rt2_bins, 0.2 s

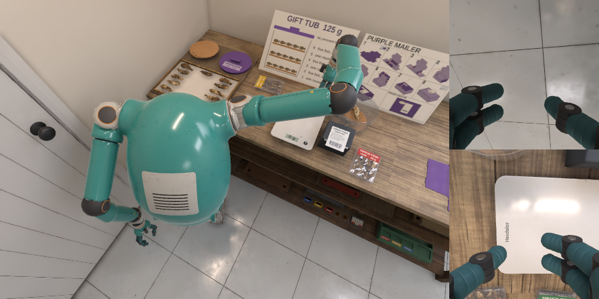R 314 -595 903, -2 9 -100, -93 35 5, 33, tips 0 -26 145, 12 25 147, -12 24 146. L -250 251 340, -30 -11 -95, 77 -61 -17, 39, tips 0 29 146, 12 -28 146, -12 -28 146. Base. Camera -454 -212 1678, 51 4 -86, 4 -100 -3

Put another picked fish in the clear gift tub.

0 138 171 125 128 129 125 188 128 128 128 128 128 128 128 128 128 128 128 128 128 128 128 174 128 128 128 128 128 128 128 128 128 128 128 128
